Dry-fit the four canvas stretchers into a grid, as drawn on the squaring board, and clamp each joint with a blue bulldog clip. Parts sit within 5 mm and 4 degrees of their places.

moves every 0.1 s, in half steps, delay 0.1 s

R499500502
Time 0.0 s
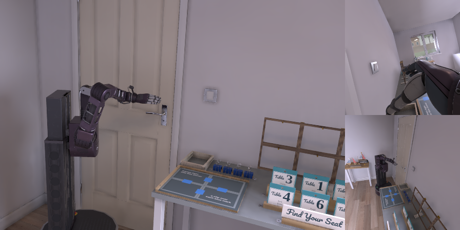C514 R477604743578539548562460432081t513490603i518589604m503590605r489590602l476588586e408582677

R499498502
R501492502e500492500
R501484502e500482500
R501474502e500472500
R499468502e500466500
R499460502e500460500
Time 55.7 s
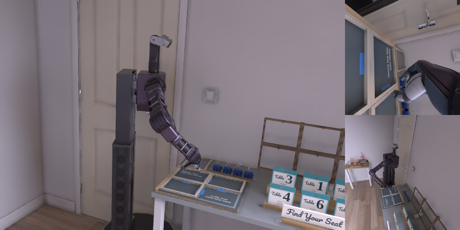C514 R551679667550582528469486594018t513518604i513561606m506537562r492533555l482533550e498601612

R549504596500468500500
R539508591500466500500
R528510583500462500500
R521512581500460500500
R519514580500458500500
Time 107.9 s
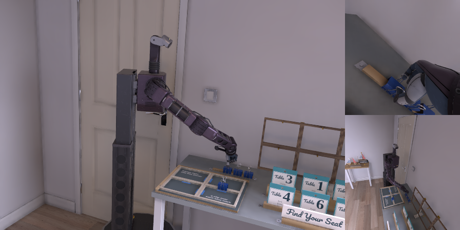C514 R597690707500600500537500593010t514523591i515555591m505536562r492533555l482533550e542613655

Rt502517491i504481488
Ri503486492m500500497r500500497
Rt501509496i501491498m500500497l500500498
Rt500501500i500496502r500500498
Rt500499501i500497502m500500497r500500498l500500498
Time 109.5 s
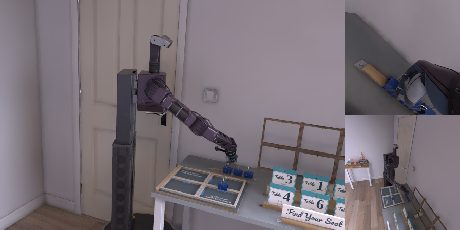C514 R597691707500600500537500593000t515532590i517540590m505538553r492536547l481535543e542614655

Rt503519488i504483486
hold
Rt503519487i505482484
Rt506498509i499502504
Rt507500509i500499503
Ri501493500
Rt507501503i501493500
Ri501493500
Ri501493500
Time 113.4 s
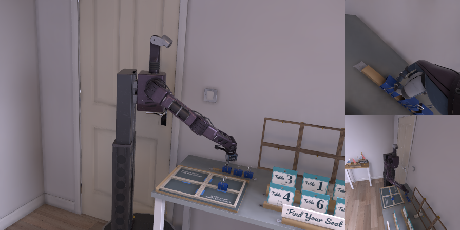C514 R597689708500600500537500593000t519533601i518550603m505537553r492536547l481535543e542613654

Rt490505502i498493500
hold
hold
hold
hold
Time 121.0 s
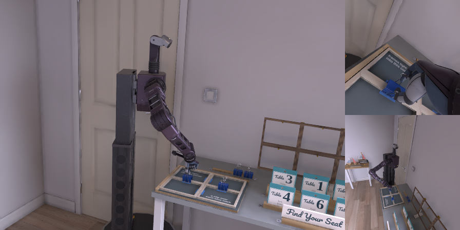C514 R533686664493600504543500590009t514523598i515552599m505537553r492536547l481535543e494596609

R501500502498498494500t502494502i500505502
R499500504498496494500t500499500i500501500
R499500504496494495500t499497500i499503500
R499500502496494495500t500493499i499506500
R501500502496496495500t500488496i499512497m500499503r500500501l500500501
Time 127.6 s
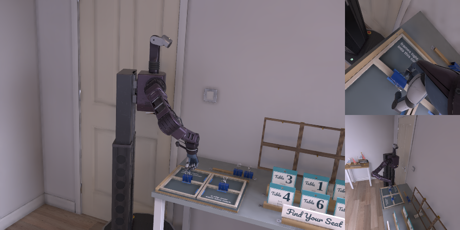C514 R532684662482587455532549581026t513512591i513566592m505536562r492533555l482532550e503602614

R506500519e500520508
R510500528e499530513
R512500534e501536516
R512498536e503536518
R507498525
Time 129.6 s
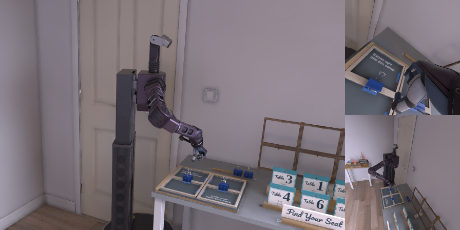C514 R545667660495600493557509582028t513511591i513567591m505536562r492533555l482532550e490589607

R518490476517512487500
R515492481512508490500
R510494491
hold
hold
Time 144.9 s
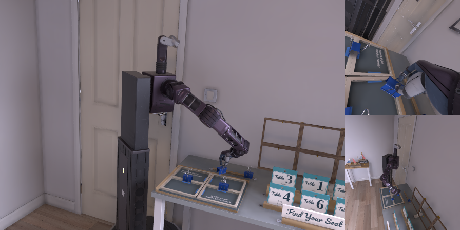C514 R580673666489598516450481585000t516533601i518552603m505538553r492536547l482535543e551592625

R458502456506460507500
R461502459504462505500
R467502466504468505500e512494507
R473502472502474506500e524482512
R478500475501478504500e527478513
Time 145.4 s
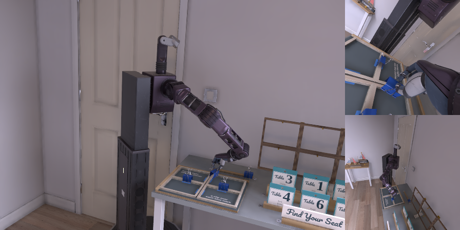C514 R570674656480597516428474565000t516533601i518552603m505538553r492536547l482535543e553591626

R476500476501478504500e524482512
R474500474501476504500e522482512
R471502473502476506500e523486514
R471500471502478506500e518486512
R472500468501482504500e510490505
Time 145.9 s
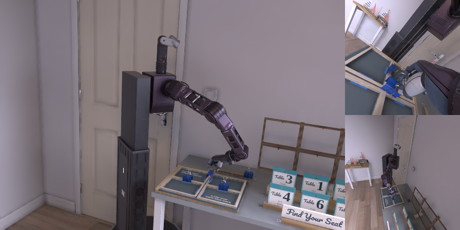C514 R564674649473595513418470549000t516533602i518552603m505538553r492536547l482535543e558587629

R476500476499488502500e502492501
R486500487
hold
hold
hold
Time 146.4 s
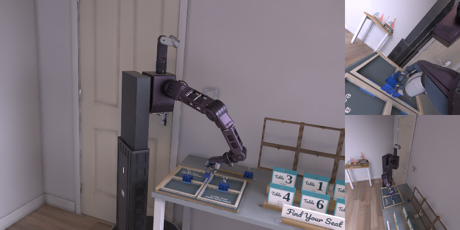C514 R560674645471595511415469543000t516533602i518552603m505538553r492536547l482535543e558586629

hold
hold
R499502504
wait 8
R495506489500498500500
R490514474498498501500
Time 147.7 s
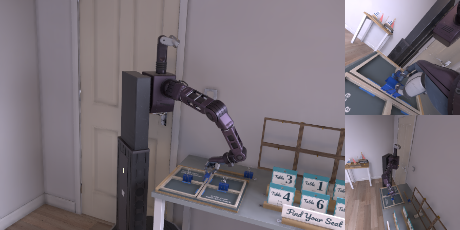C514 R560675644471595511415469543000t516533602i518552603m505538553r492536547l482535543e558586629

R484524459497496503500
R480530454495496504500
R481536464
R486536481
R489526497
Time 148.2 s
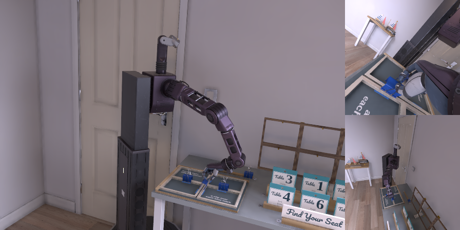C514 R557682636469595508415468542000t516533602i518552603m505538553r492536547l482535543e560592632

R487514504
R483504507
R483500507
R490498507
hold
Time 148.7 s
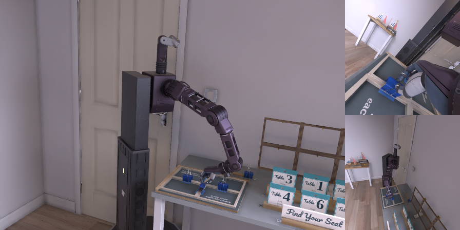C514 R553685636469595508415469542000t516533602i518552603m505538553r492536547l482535543e560592632

hold
R497498503
hold
R494498502499500498500
R491498505498500492500
R485498506494500485500
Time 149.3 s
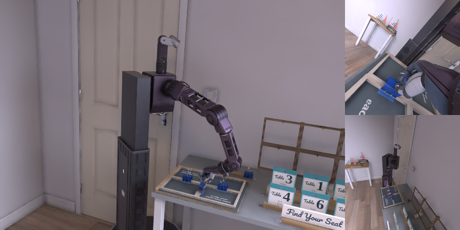C514 R553685636472596507414471542000t516533602i518552603m505538553r492536547l482535543e559591631

R481500507489500476500e462470463
R481498507488500472500
R481500507489500470500
R485504506493500475500
R491506505495500483500
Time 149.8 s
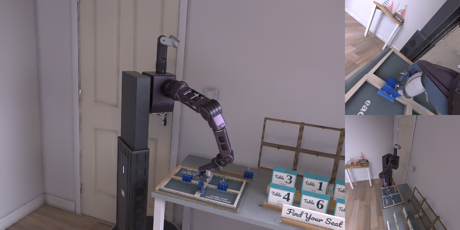C514 R550685637494600498410495544000t516533602i517552603m505538553r492536547l482535543e550583622

R495504504497500490500
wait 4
R501502502
hold
hold
hold
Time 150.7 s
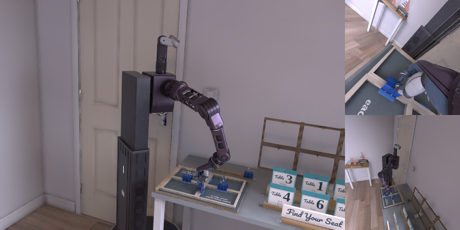C514 R550686638498600497410499544000t516533602i517552603m505538553r492536547l482535543e548582622

R501504502
hold
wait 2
Rt504487501i499506499
Rt506478500
Rt509475501i498506499
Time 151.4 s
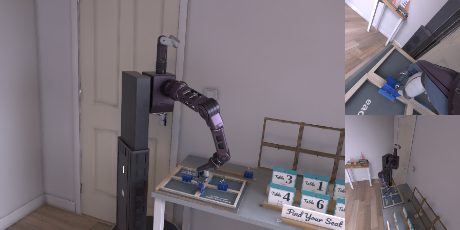C514 R550686638498600497410499544000t516532599i517551600m505538553r492536547l482535543e549582622

Rt511476502i497508500
Rt507478503i497510501
Rt503478504i496513503
Rt502481506
hold
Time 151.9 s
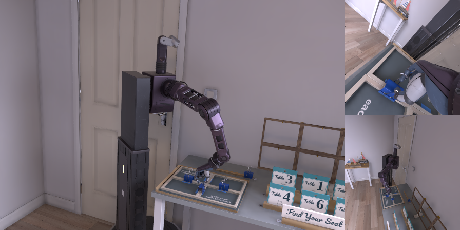C514 R550686637498600497410499543008t515524600i515551598m505538553r492536547l482535543e549582622

hold
hold
hold
hold
hold
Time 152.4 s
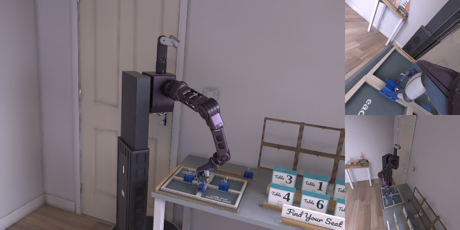C514 R550686637498600497410499543005t515527601i515552598m505538553r492536547l482535543e549582622

R499502504500498500500t501485504i500501500m500499507r500498506l501498505
R499502502501496498500t499485504i503482487m500499508r500498508l501498506
R497502503501496498500t499498503i504476480m500499504r500499504l500499504
R499502502503496497500t499506500i505477480m500500498r500501498l500501499
R501502502504494499500t499510499i504482485r500500498l500500498
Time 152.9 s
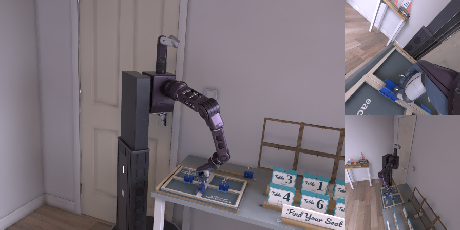C514 R550686638499600498409500541002t516525601i516542591m505536559r492534552l482534547e548582622

R499502502504494499500t499507500i503486490m500500497r500500498l500500498
R497502503502494499500t498499503i502492496m500500497r500500498l500500498
R497502503502494499500t497492504i500497499
R499502502502494501500t497488504i500498499m500500498r500500498l500501498
Rt497496503i501494496m500501499r500501499
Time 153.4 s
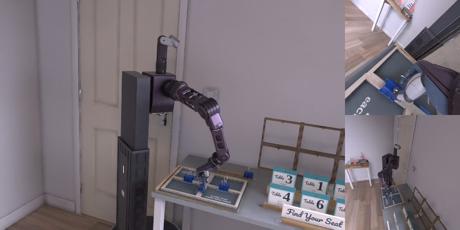C514 R550686638500600500407500537003t516524601i516542592m505537554r492534549l482534544e548582622

R501502502t498508501i503488491
Rt498512499i503485489r499501499
Rt498512499m500500499
Rt499512499
Rt498503502i502491495m500501499r500501499l500501499
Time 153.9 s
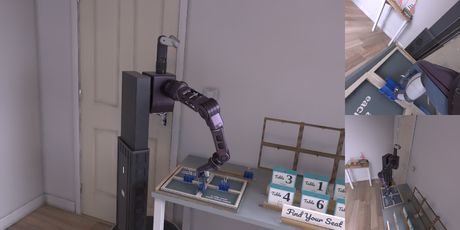C514 R550686637500600500407500537001t516525600i516542592m505537553r491536547l482535543e548582622

Rt497495503i500495498m500501499
Rt497488504i501497498r500501499
Rt497484504
Rt497482504i501497497m500499501
Rt497480504m500499502r500499501l501499501
Rt497479504i500498498m500499503r500499503l501499502
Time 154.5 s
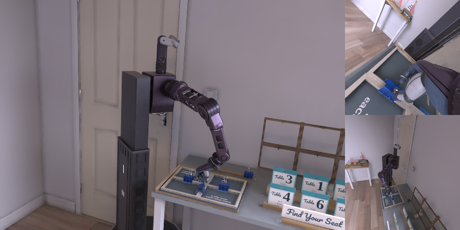C514 R549686638500600500407499537004t516524601i516543593m506538553r491536547l481536542e548582622

Rt497482504i500497498m500499504r500499504l501498503
Rt497493503i501492495
Rt498506501i503486490m500500501r500500501l500500501
Rt499513498i503483486m500501498r500500498l500501499
R501500502t499512499i502484488m500500498
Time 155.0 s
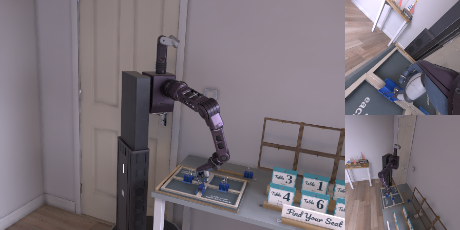C514 R550686638500600500407500537002t516525601i517542592m506537556r492535550l482534545e548582622

Rt499508500i502487491m500500498l500501498
Rt498499503i501492496m500500498r500501498
Rt498492504i500496498
Rt498488504i500497498m500501498l500500499
Rt498484504m500501499
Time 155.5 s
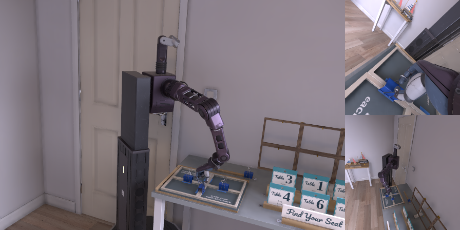C514 R549686638500600500407500537003t515525601i516543593m506537553r492536547l482535543e548582622

Rt498482504i501496497
Rt498480503i501497497m500500502r500500501l501500501
Rt497484504i501496497m500499503r500499502l501499502
Rt500499500i497512505
R501500502t499498501
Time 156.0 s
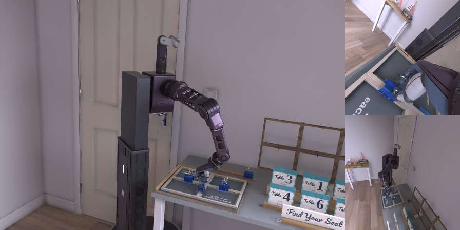C514 R549686638500600500407499537005t516523601i516544594m506537555r492535549l482534544e548582622

Rt495491503i499513505
Rt492487504i500513504
Rt490483503i502514503
Rt488480502i502514503
Rt488478501i501513501
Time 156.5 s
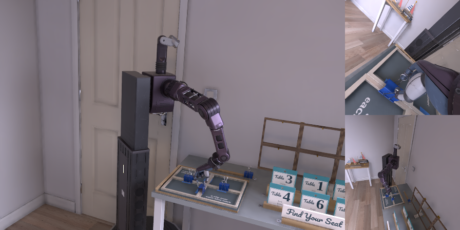C514 R549686637499600500407499537014t513524601i515564601m506537555r492535549l482534545e548582622

Rt489476501i498503500
Rt492474502i498497500
Rt496473501i498495500
Rt500473501
Rt504474501i500498500
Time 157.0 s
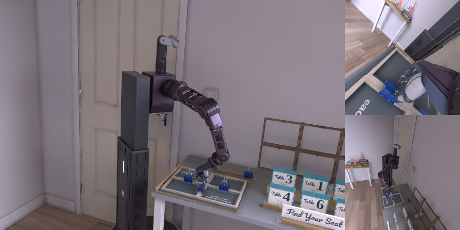C514 R549686637499600500407499537021t512519602i514568602m506537555r492535549l482534545e548582622

Rt506480500i500499500
Rt499481500i499505495m500500507r500499506l500499506
Ri500499490
Ri500497491r500499505l500499504
R502504501i501494495
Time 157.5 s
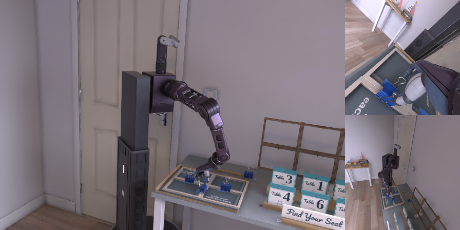C514 R549686638499600501407499536024t514515602i513567594m506537561r492534554l482533550e548582622

Ri501494499
hold
Ri500495500
Rt499490500i500498499
Rt500501499i501493497m500500498r500500498l500500499
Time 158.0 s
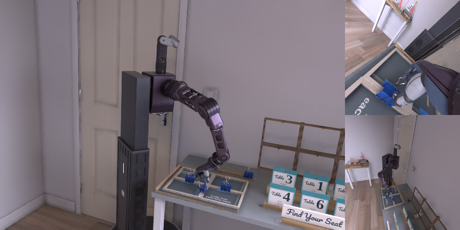C514 R549686638499600501407499536021t513514602i514559592m506537562r492534555l482533550e548582622

Rt501513497i502487493m500500497l501500498
Rt502520495i503484492r500500497
Rt502518496i502490495m500500497l501500498
Rt501517491i502488496r500500498l501500498
Rt501516491m500500497r500500498l500500498
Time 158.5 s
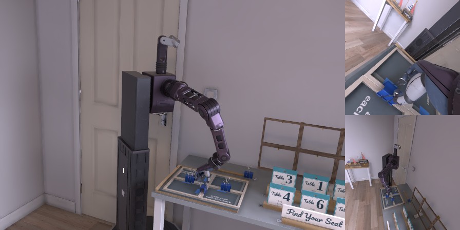C514 R550686637500600500407500537012t514519599i516551587m506537558r492533552l483533547e548582622

Rt500514492r500500498l500500498
Rt501513487i504480491m500500497r500500498l500500498
R499500502t501503493i502488498r500500498
Rt500498497i501494501m500500498r500500498l500501498
Rt500501499i500496501m500501498r500501498
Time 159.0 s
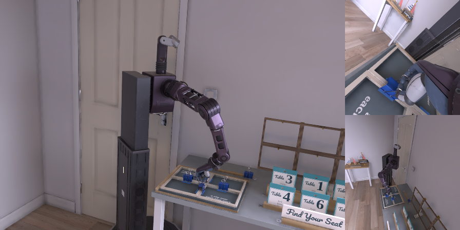C514 R550687638500600500407500536000t515528589i517538587m506537554r492533549l482533545e549582622

Rt500503500
Rt500502501i500498500l500501500
Rt499501500m500500502r499502500
Rt499501500m500499503r499501502l500500501
Ri500499499m500499504r500500503l500500502
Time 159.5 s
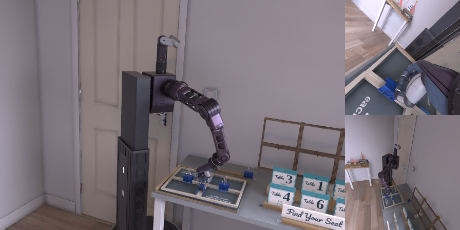C514 R550687638500600500407500537000t517526591i518538589m506538554r492535548l482534544e549582622

Rt497500500i499499500m500499503r500499503l500499503
R499498502499498498500t497506497i500496497m500500503
R499500502499498496500t498514493i501491493m500500501
R499502502497500497500t502520489i504486487m500500499r500501499l501501499
R497504503497500497500t502519490i504485486m500500497r500500498l501501498
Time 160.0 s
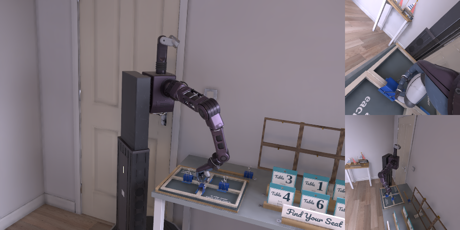C514 R550687638501600500407501536000t515529589i517537589m506537558r492534551l482533547e548582622

R497504503499500496500i504485485r500500498
Ri504484484m500500498r500500498l500500498
Rm500500498r500501498
Rt502517491i504484483
Rm500501498r500501499l500501499
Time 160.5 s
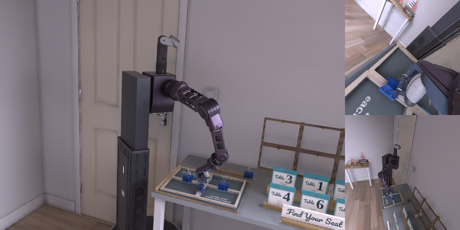C514 R549688638503600499407503537000t515530589i517538590m506537554r492535548l482534544e548582622

R501498502498498499500t501513494i503487487
R501498502496498495500t500505498i501495496m500500501l501500500
R502498501495500491500t500499500i500501500r500499500l500499501
R502500501497500488500t500497500i500503501
R502500501497500488500t500495501i499504502
Rt499486500i498521501m500499504r500499503l500499503
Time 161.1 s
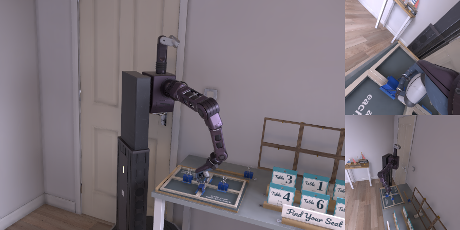C514 R550688637509600497407510536000t515527590i517540590m506537554r492535548l482534544e547581621

R501498502497500497500t498484500i497525500m500500505
Rt498486500i497523498m499501504
R502500501t499490499i497514498m499501504r500500504l501500501
R506500500t500501500i499504500m499499504r500500505l501500504
R512498497t500504500i499502502m500499503
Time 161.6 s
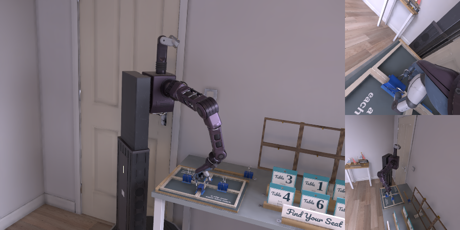C514 R551688637511599495407512536029t513510591i513567589m505537561r492534554l482533548e547581621

R513498496t500508500i500498502m500499501l500500502
R513500496t500510499i501489499m500500498r500500498l500500499
R508502500t501516496i503482494m500500497l500500498
Rt501516496i503482493m500500497l501500498
Ri502486495m500500497r500500498l501500498
